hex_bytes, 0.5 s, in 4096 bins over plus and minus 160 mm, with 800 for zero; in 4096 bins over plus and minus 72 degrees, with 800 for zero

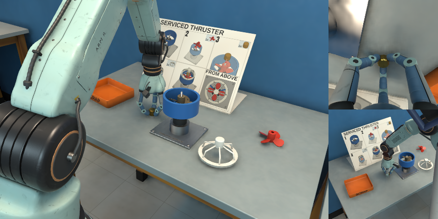R -31 506 851, 0 100 1, -75 -1 66, 19, tips 0 -17 146, 15 9 146, -16 9 146. Base. Camera 521, 1 51 86, 100 -2 0

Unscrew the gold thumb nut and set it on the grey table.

7FC803801800800800C5E80070284D9158A58736E88A386F800800800
